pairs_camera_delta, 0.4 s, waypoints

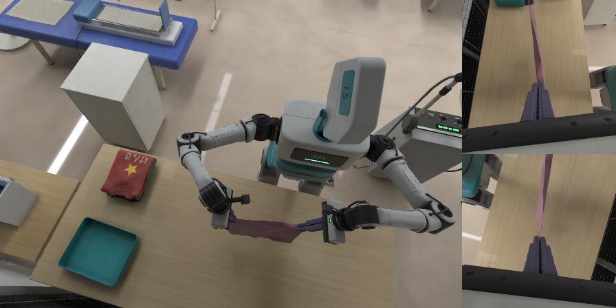R 4 236 961, 22 47 86, -12 88 -45, 2. L 256 266 955, -49 35 80, 10 -89 45, 2. Base. Camera 2100, 2 -46 -89

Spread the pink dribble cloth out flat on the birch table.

R: position x=+1 y=-9 z=+8 rotation rx=+0.0 ry=+0.0 rz=-0.1 grip=-2 | L: position x=+2 y=-9 z=+9 rotation rx=+0.0 ry=+0.0 rz=+0.1 grip=-2
